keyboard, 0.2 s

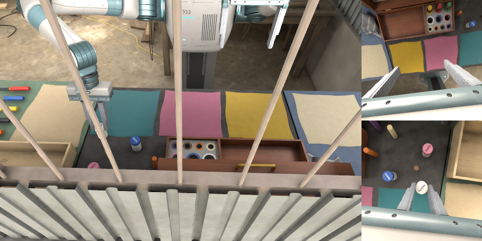R -288 678 539, -1 98 -21, -100 0 4, 34. L 184 409 629, 0 100 0, -100 0 3, 128. Base. Camera 784, -1 77 64, 100 1 0

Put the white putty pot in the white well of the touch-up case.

R> d38 r6 s9 x3
